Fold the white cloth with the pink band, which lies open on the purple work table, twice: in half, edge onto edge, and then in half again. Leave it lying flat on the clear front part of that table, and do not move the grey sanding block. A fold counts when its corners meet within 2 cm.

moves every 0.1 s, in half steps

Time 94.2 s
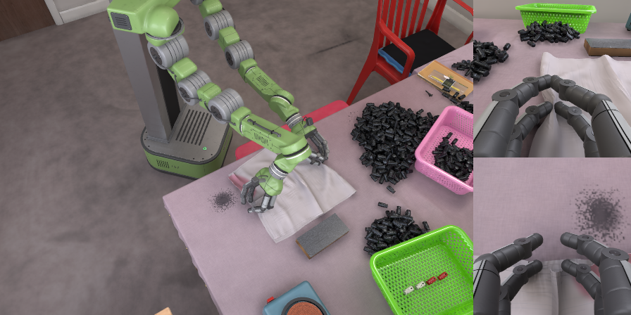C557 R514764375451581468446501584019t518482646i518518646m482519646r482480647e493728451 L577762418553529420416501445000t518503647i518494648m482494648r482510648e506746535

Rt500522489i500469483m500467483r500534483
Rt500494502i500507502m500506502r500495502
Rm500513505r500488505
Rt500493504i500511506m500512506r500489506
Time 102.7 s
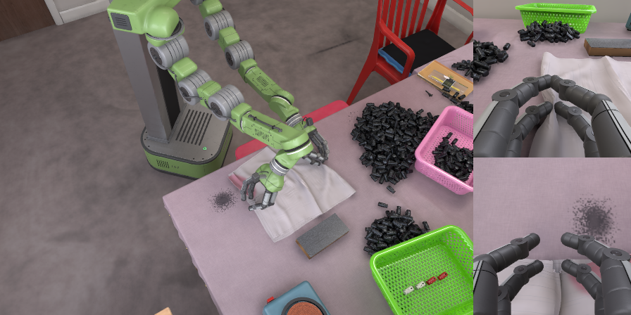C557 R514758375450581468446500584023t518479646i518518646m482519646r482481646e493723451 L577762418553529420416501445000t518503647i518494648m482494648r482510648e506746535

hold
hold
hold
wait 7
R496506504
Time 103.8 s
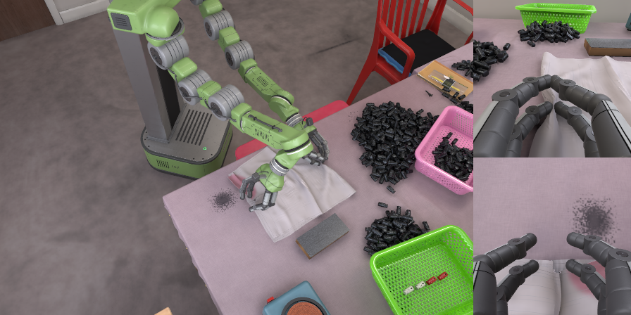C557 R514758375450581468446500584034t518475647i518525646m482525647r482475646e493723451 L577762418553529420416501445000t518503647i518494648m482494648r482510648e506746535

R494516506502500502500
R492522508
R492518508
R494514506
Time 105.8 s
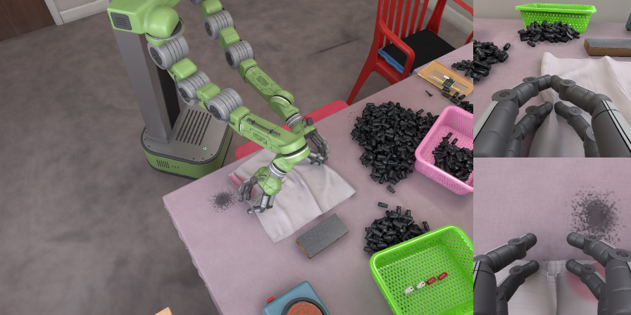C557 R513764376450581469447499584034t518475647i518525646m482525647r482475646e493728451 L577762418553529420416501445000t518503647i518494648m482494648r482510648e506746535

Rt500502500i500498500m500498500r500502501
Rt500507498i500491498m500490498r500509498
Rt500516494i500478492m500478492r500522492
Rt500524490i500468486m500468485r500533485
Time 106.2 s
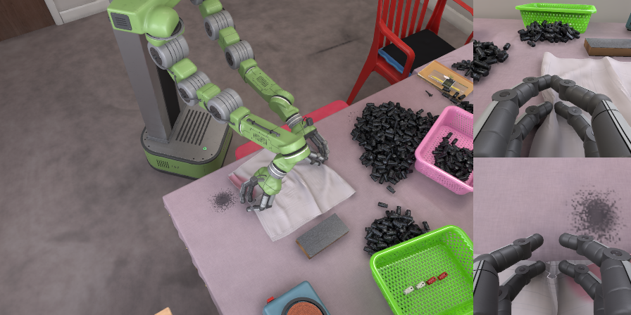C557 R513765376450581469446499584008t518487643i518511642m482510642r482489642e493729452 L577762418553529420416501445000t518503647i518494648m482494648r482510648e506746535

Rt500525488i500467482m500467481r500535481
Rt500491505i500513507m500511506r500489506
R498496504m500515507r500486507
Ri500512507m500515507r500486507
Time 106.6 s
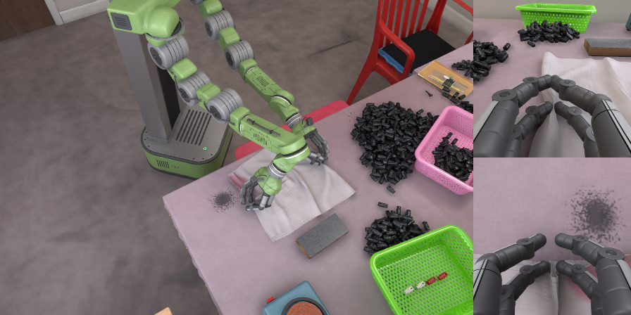C557 R513765376450581469447499584014t518484646i518514645m482515646r482486645e493728452 L577762418553529420416501445000t518503647i518494648m482494648r482510648e506746535

Rt500498501i500502501m500502501r500497501
Rt500508497i500487495m500486495r500512495
Rt500517493i500475488m500473488r500525488
Rt500521490i500471484m500469483r500530484
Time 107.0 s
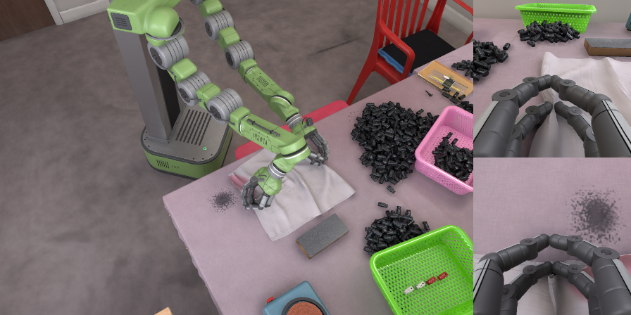C557 R513765376450581469447499584000t518492643i518503641m482506643r482494642e493728452 L577762418553529420416501445000t518503647i518494648m482494648r482510648e506746535

Rt500512495i500484492m500481491r500519491
Rt500495504i500510506m500508504r500491505
Rt500498501i500501502m500499500r500500501
Rt500511495i500484492m500482491r500517492
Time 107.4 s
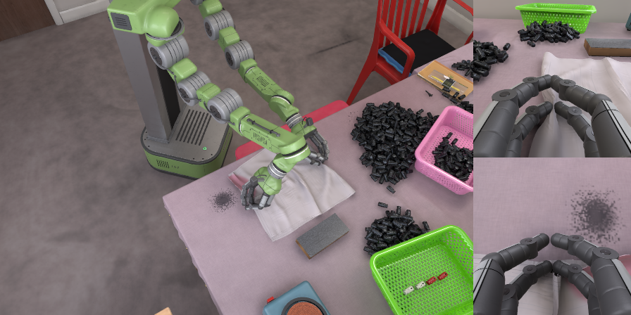C557 R513765376450581469447499584000t518490645i518505644m482507644r482493644e493728452 L577762418553529420416501445000t518503647i518494648m482494648r482510648e506746535

Rt500501500i500499500m500499500r500501500
Rt500510496i500487494m500486494r500514493
Rt500498502i500504503m500503503r500497502
Rt500501502i500501503m500500503r500500503
Ri500500502m500499502
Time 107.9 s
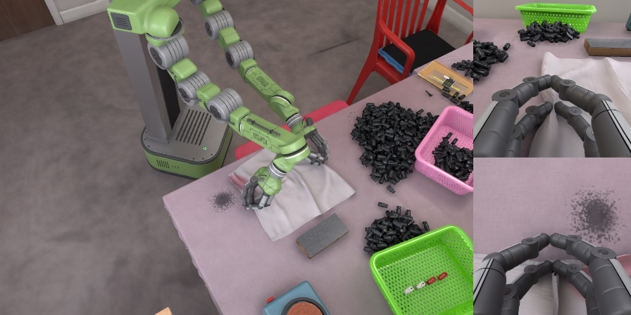C557 R513764376450581469447499584000t518491646i518506646m482507646r482493646e493728452 L577762418553529420416501445000t518503647i518494648m482494648r482510648e506746535

Rt500504501i500497501m500496501r500503501
R498500502t500505500i500495500m500494500r500505500
Rt500506500i500494500m500493500r500506500
Rt500507499m500493499
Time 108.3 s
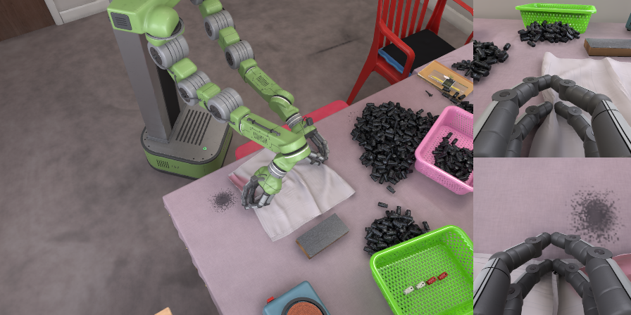C557 R513764376450581469446499584000t518493648i518505648m482506649r482494648e493728451 L577762418553529420416501445000t518503647i518494648m482494648r482510648e506746535

Rt500512494i500484492m500483491r500515492
Rt500525486i500466478m500466478r500533479
Rt500534476i500453462m500454462r500545463
Rt500536473i500451457m500451457r500548458
hold
Rt500535474
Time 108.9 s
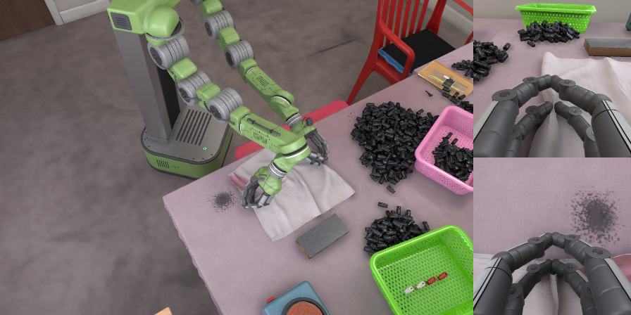C557 R513764376450581469447499584000t518496647i518505648m482504648r482495647e493728451 L577762418553529420416501445000t518503647i518494648m482494648r482510648e506746535

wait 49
R496496504
R496490502t500534475i500452458m500453459r500547460
R494482500t500525483i500462471m500463472r500537472
R492474500t500512494i500481489m500482490r500519490
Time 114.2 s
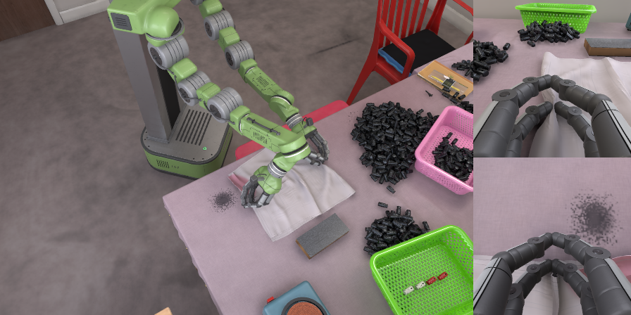C557 R512762376450581469446499584000t518496647i518505648m482504648r482495647e493727451 L577762418553529420416501445000t518503647i518494648m482494648r482510648e506746535

R492474502t500495499i500503498m500504498r500497498
R496476502t500499500i500501499m500501499r500499499
Rt500495500i500505499m500505499r500494499
Rt500491500i500510500m500510500r500490500
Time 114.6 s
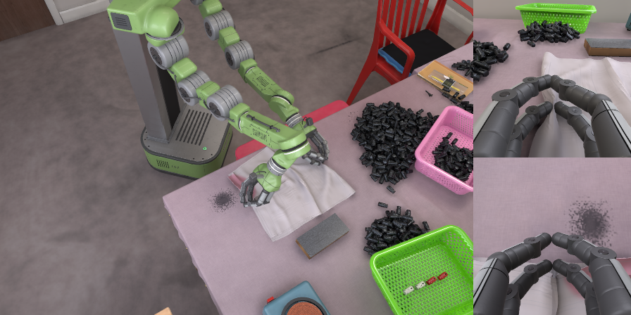C557 R512759376450581469447499585000t518492647i518508647m482508647r482492647e492724451 L577762418553529420416501445000t518503647i518494648m482494648r482510648e506746535

Rt500485500i500515500m500515500r500485500
Rt500486500i500515500m500515500r500486500
R498496504r500490500
hold
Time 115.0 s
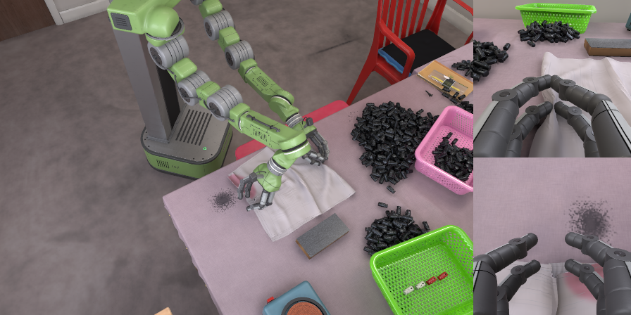C557 R512759376450581469447499584031t518476647i518523647m482523647r482477646e492724451 L577762418553529420416501445000t518503647i518494648m482494648r482510648e506746535

hold
hold
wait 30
R500506502t500505500i500495500m500495500r500505500
R500514504
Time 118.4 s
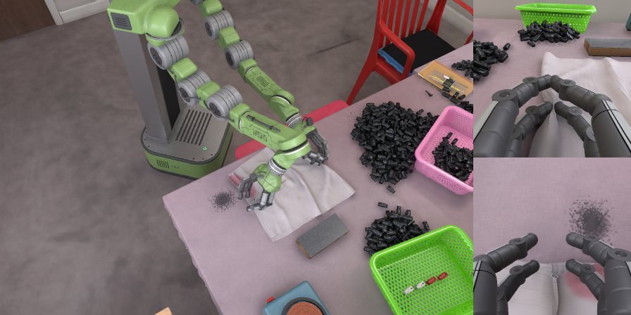C557 R512760376450581469446499584029t518478647i518523647m482523647r482477646e492724451 L577762418553529420416501445000t518503647i518494648m482494648r482510648e506746535

R502518504498500498500t500501500i500499500m500499500r500501500
R502516504t500509497i500489496m500488496r500511496
R500512504t500501500i500499500m500499500r500501500
R500510504r500500501
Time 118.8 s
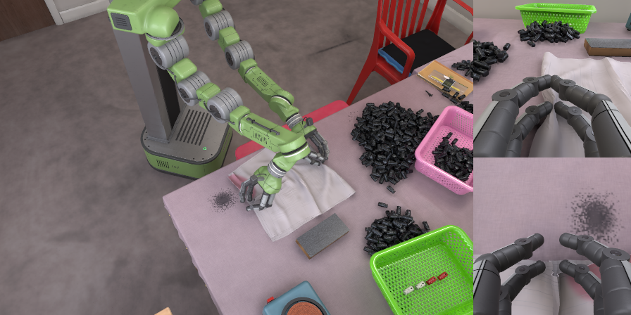C557 R513763376450581469447500585019t518483646i518517645m482517646r482483645e492728452 L577762418553529420416501445000t518503647i518494648m482494648r482510648e506746535

R498508504
R498506504
R498502502
hold
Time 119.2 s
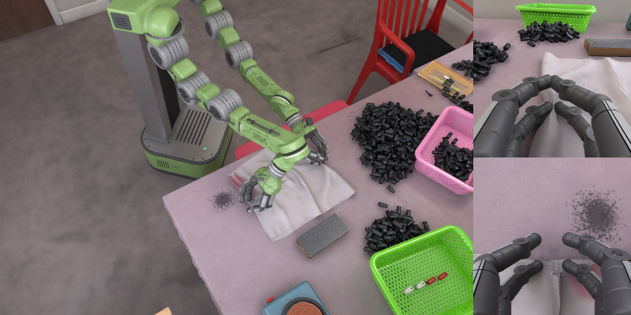C557 R513764376450581468446500584023t518480647i518520647m482520647r482481646e492729452 L577762418553529420416501445000t518503647i518494648m482494648r482510648e506746535

hold
Rr500499500
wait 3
Rt500501500i500499500m500499500
Rt500503499i500497499m500496499r500503499
Rt500509497i500488496m500488496r500511496
Rt500517493i500476490m500476490r500524490
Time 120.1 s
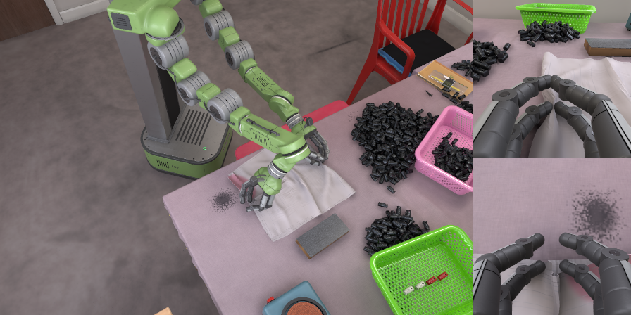C557 R513765376450581469446500584010t518487645i518513644m482513644r482487644e492729452 L577762418553529420416501445000t518503647i518494648m482494648r482510648e506746535

Rt500526487i500465480m500464480r500535480
Rt500523487i500469480m500469480r500532480
Rt500492505i500510506m500512507r500488507
Rt500492504i500511506
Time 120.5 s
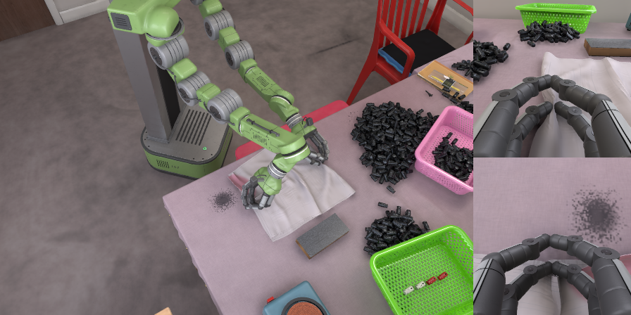C557 R513765376450581469447500584000t518493643i518504641m482505642r482494642e492729452 L577762418553529420416501445000t518503647i518494648m482494648r482510648e506746535

Rm500510505r500490505
Rr500495502
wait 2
Rm500503500
hold
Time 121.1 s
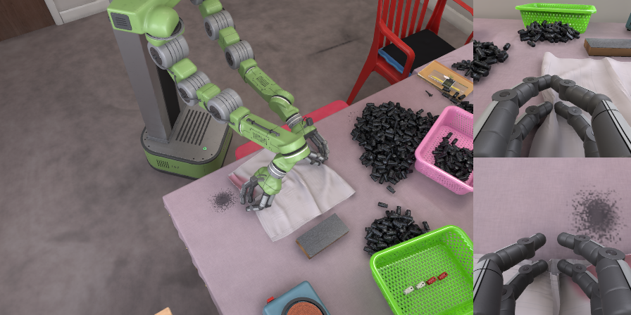C557 R513764376450581468447500584012t518486646i518514646m482514646r482486646e492729452 L577762418553529420416501445000t518503647i518494648m482494648r482510648e506746535

hold
Rm500502501r500497501
Rm500501501
hold
hold
hold
hold
Rm500500501
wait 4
Rm500500499r500499500
hold
hold
hold
Rr500499500
hold
Rr500500501
hold
Rm500500501
hold
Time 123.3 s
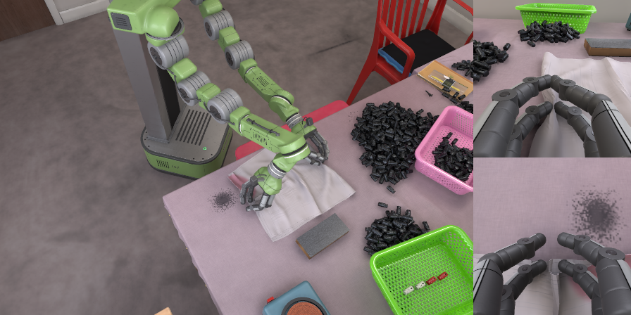C557 R513764376451581468447500584012t518486646i518514646m482515646r482485647e492729452 L577762418553529420416501445000t518503647i518494648m482494648r482510648e506746535

hold
hold
hold
Rm500499500
hold
Rr500501499
Rm500500499
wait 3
Rr500499501
hold
Rm500500501
hold
hold
Rt500501500i500499500m500499500r500501500
Rt500504499i500494498m500493498r500507498
Rt500513494i500481491m500480491r500520491
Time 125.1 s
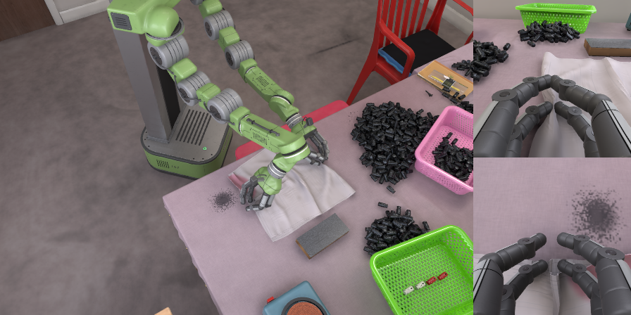C557 R513764376450581469447500584011t518486646i518514646m482514646r482486646e492729452 L577762418553529420416501445000t518503647i518494648m482494648r482510648e506746535

Rt500522489i500470483m500469483r500531483
Rt500497502i500505503m500505502r500495502
Rm500505502r500495502
Rt500500501i500499501m500496499r500504499
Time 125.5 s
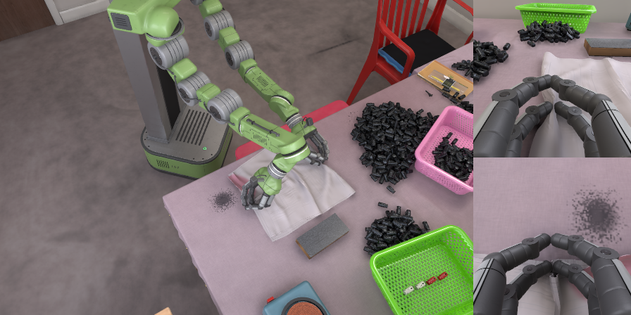C557 R513765376450581469447500585002t518490646i518508645m482509645r482491645e492729452 L577762418553529420416501445000t518503647i518494648m482494648r482510648e506746535

Rt500499501i500502502m500502502r500498502
Rt500504501i500497501m500498502r500502502
Rt500503501i500498501m500498501r500502501
Rt500505500i500495500m500496500r500504500
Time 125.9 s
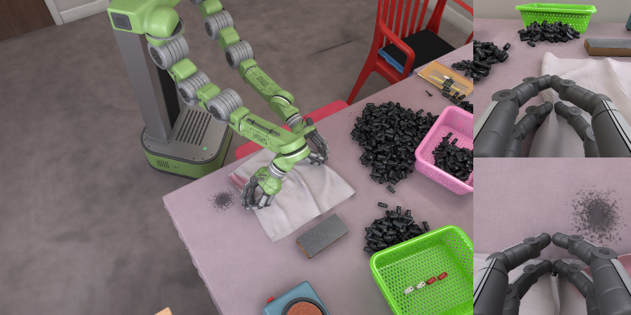C557 R513764376451581468447500584000t518493647i518507647m482508647r482492647e492729452 L577762418553529420416501445000t518503647i518494648m482494648r482510648e506746535

Rt500506500i500495500m500495500r500505500
Rt500506500i500494500m500494500r500506500
Rt500506499i500493499m500494499r500506499
Rt500512494i500483492m500484493r500516493
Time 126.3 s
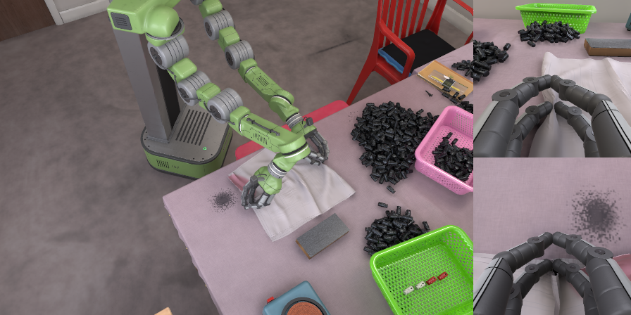C557 R513764376451581468446500584000t518495648i518507649m482507648r482493648e493729452 L577762418553529420416501445000t518503647i518494648m482494648r482510648e506746535

Rt500525485i500465478m500466479r500534479
Rt500535474i500453460m500454462r500547462
Rt500536473i500451457m500452459r500548459
Rt500535474m500455461r500544461
hold
Rm500455461
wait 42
R496496502
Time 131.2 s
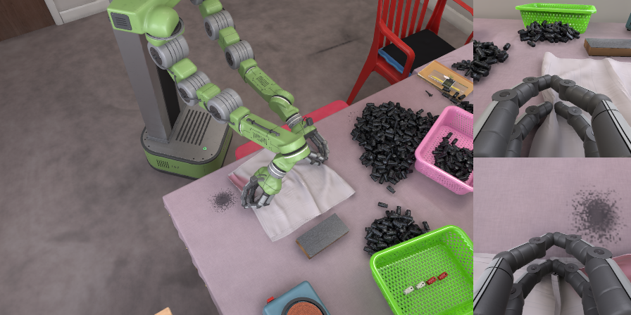C557 R513764376451581468446500584000t518498647i518506648m482505647r482496647e492729452 L577762418553529420416501445000t518503647i518494648m482494648r482510648e506746535

R498494502
R498490502r500545461
R498484504
R498478504
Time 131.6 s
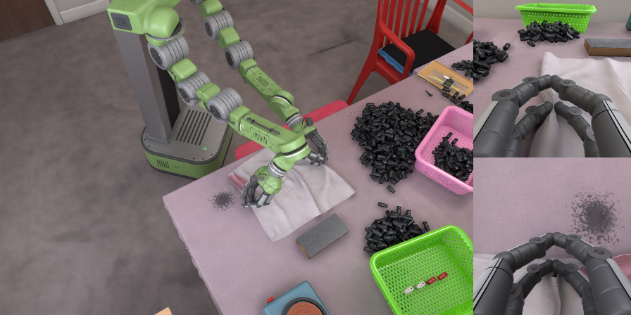C557 R513762376450581469447500585000t518498647i518506648m482505647r482496647e492728452 L577762418553529420416501445000t518503647i518494648m482494648r482510648e506746535

R498476504
R498478502
R498486502
hold
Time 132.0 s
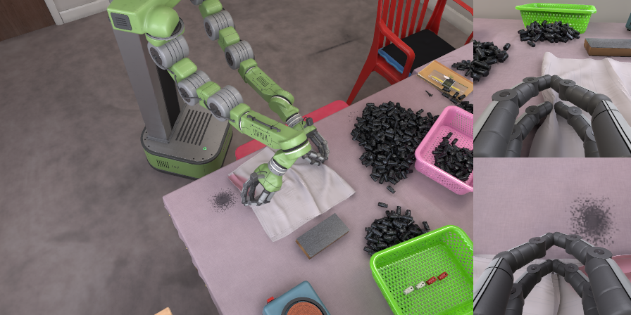C557 R513759376450581469446500584000t518498647i518506648m482505647r482496647e493725451 L577762418553529420416501445000t518503647i518494648m482494648r482510648e506746535

R498496504
hold
Rt500498500i500499499m500501500r500499500
Rt500497500
Ri500500499r500499500
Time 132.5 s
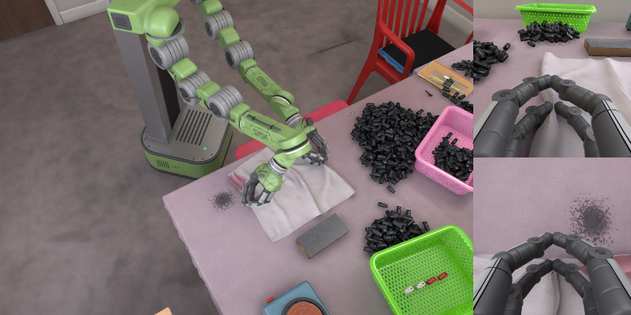C557 R513759376450581469447500585000t518494647i518507648m482507648r482494647e493725451 L577762418553529420416501445000t518503647i518494648m482494648r482510648e506746535

Rt500506496i500490494m500490495r500509495
Rt500506497i500491496m500491496r500508496
Rt500509495i500486493m500486493r500514493
Rt500503498i500494497m500495497r500505497
Ri500495498r500504498
Rt500502499
Rm500495498
hold
Rm500496498
hold
Rt500502498i500496498r500504498
hold
hold
Ri500496498
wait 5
Rm500496498
Rr500503498
Rt500502499i500497498m500497498
R498494502t500498499i500501499m500501499r500499499
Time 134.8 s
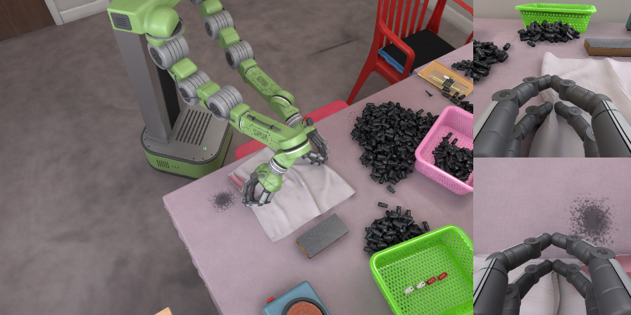C557 R513759376450581469447500585000t518493645i518506646m482506646r482494646e493725451 L577762418553529420416501445000t518503647i518494648m482494648r482510648e506746535

R498490502t500494500i500506500m500506500r500494500
R498488504t500487501i500514501m500514501r500486501
R496490504t500484501i500517501m500517501r500483501
Rt500489501m500512501
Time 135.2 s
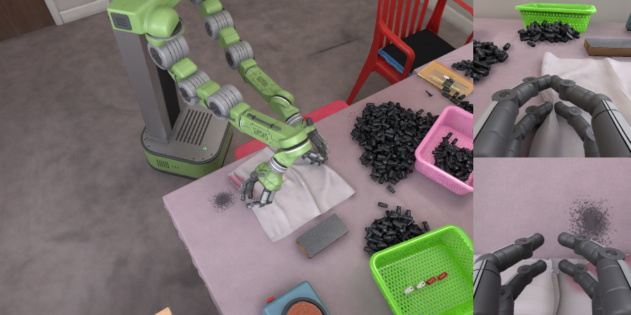C557 R513758376450581468447500585021t518481646i518518647m482518646r482482646e493724451 L577762418553529420416501445000t518503647i518494648m482494648r482510648e506746535

R500498504i500506500r500494500
R510500512498500502500
R518502520498500504500t500501500m500499500
R522506524498500504500m500499500r500501500
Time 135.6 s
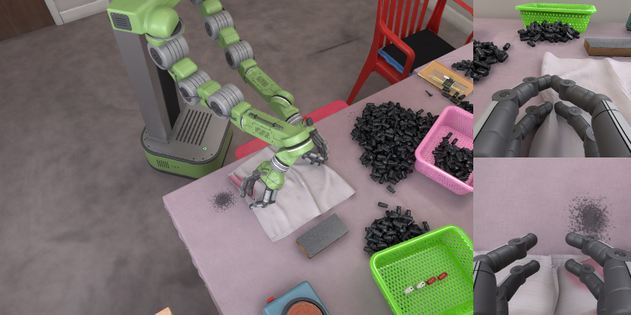C557 R514758377450580468447500585032t518476647i518523647m482524647r482476646e494723452 L577762418553529420416501445000t518503647i518494648m482494648r482510648e506746535

R522506522496500504500i500499500
R514512516
R508518510
R500520506t500501500i500499500m500499500r500501500
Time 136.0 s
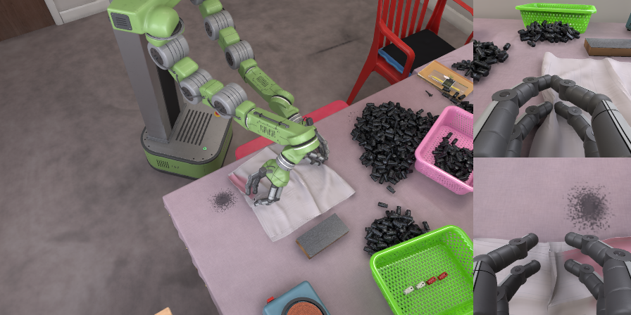C557 R518760380448579467447500585030t518477646i518523647m482523647r482477646e496725454 L577762418553529420416501445000t518503647i518494648m482494648r482510648e506746535

R498518504
R498514504
R498510502t500498500i500502500m500502500r500498500
R498506502
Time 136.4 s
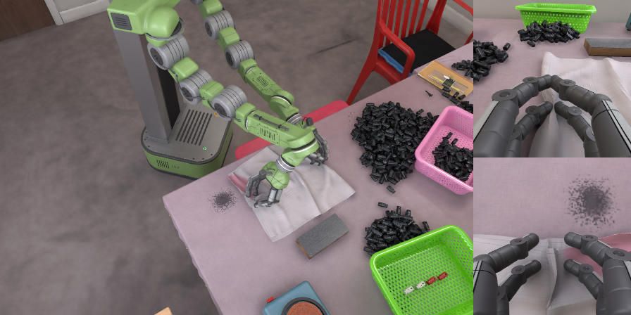C557 R519764380448579467446500584029t518477646i518522647m482522647r482478646e496728454 L577762418553529420416501445000t518503647i518494648m482494648r482510648e506746535

R498502502
Rm500503500r500497501
R498502502t500497500i500503500m500506501r500494501
R498502502
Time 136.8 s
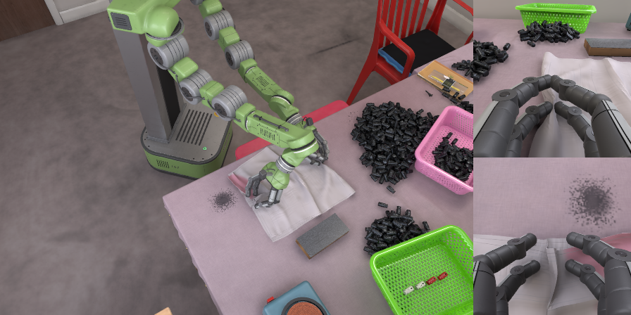C557 R519764380448579467446500584035t518474646i518525647m482524646r482476646e496728454 L577762418553529420416501445000t518503647i518494648m482494648r482510648e506746535

R498502502m500506501r500493501
R498502502m500506501r500494501
Rt500497500i500503500m500509501r500492501
R498502502m500509501r500492501
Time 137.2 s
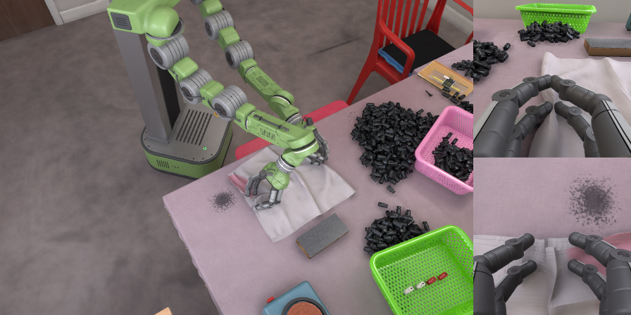C557 R519764380448579467447501585040t518472646i518528647m482528646r482472646e496728454 L577762418553529420416501445000t518503647i518494648m482494648r482510648e506746535

Rm500508501
Rm500507501r500494501
R498502502t500497500i500503499m500508500r500493500
R498502500m500508500r500493500
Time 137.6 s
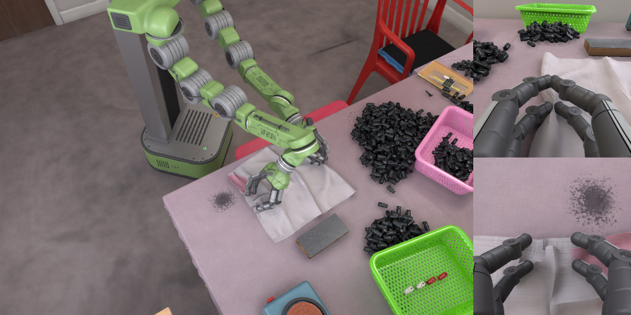C557 R519764380448579467447501585045t518469647i518530646m482534646r482467647e497728454 L577762418553529420416501445000t518503647i518494648m482494648r482510648e506746535

Rt500497500i500504500m500508500r500492500
R498502500t500497500i500504500m500507500r500493500
Rt500496500i500505500m500507500r500492500
R498502502t500496500i500504500m500507500r500493500
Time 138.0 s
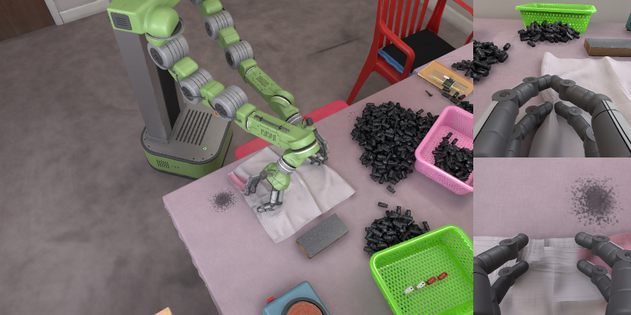C557 R519764379448579467447500585054t518465646i518535646m482539646r482461646e497727454 L577762418553529420416501445000t518503647i518494648m482494648r482510648e506746535

R498502502
Rm500504501
R498502502t500497500i500504500m500505501r500495501
R498502502
R498502502t500496500i500505500m500506500r500495500
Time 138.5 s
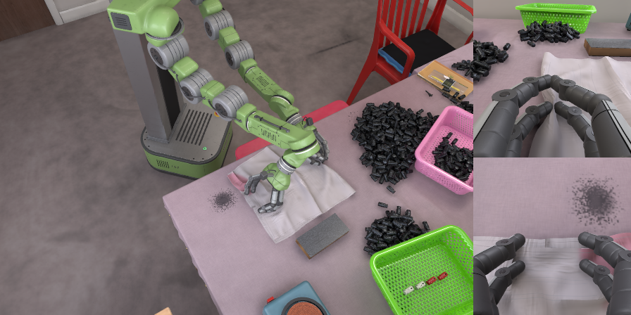C557 R519764379448579467447500584062t518461646i518539646m482542646r482457647e497727453 L577762418553529420416501445000t518503647i518494648m482494648r482510648e506746535

R498502502t500496500m500506500
R498502500t500496500i500504500m500507500r500494500
Rt500496500i500504500m500507500r500494500
R498502502
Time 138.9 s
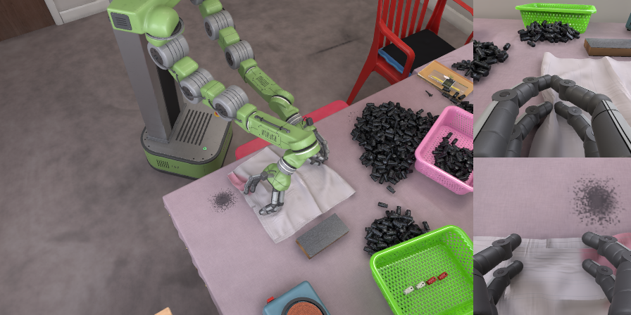C557 R520764379448579467446500584070t518457646i518543646m482546646r482455647e497727453 L577762418553529420416501445000t518503647i518494648m482494648r482510648e506746535

R498502502
Rt500497500i500503500m500505500r500493500
R498502502
R498502502m500504501
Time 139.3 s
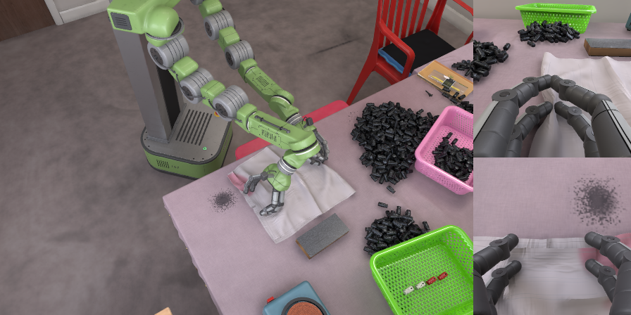C557 R520764379448579467446500584077t518453646i518546646m482550646r482452647e497727453 L577762418553529420416501445000t518503647i518494648m482494648r482510648e506746535

hold
Rm500502501
Rm500501500
Rr500497500
Rm500500499r500498500
hold
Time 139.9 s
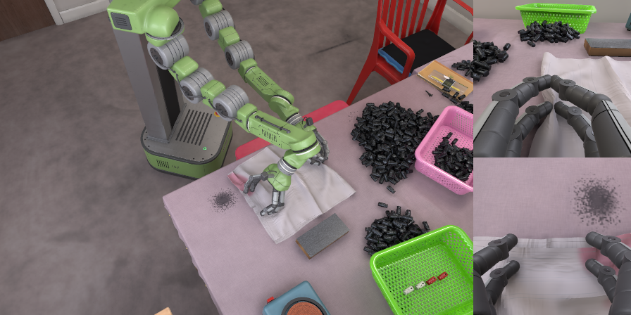C557 R520764379448579467447500584078t518453646i518547646m482550647r482450647e497726453 L577762418553529420416501445000t518503647i518494648m482494648r482510648e506746535

Rm500499500r500499500
hold
Rr500499500
Rm500498500r500501500
hold
Rm500497501
Rr500501500
Rm500496501r500502500
hold
Rm500496500r500502500
Rr500502500
Rm500495500r500503500
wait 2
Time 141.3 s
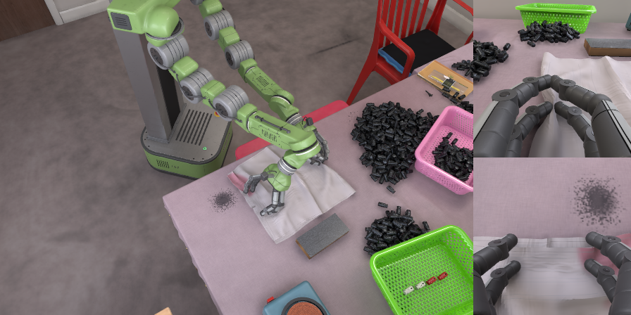C557 R520764379448579467446500584078t518453646i518547646m482548647r482452646e497726453 L577762418553529420416501445000t518503647i518494648m482494648r482510648e506746535

hold
hold
Rm500495500r500503501
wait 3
Rm500498500r500503500
hold
Rm500499500
hold
hold
Rm500500501
hold
hold
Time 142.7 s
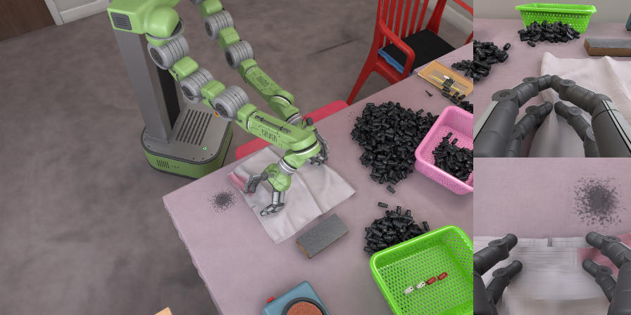C557 R520764379448579467447500584078t518453646i518547646m482546647r482454647e497726453 L577762418553529420416501445000t518503647i518494648m482494648r482510648e506746535

Rm500501500
hold
Rm500502500r500501500
Rr500499500
Rm500502500
Rm500503500
hold
Rr500499500
Rm500503500
Rm500504500r500498500
hold
hold
Rr500498500
hold
hold
Rm500503501r500497500
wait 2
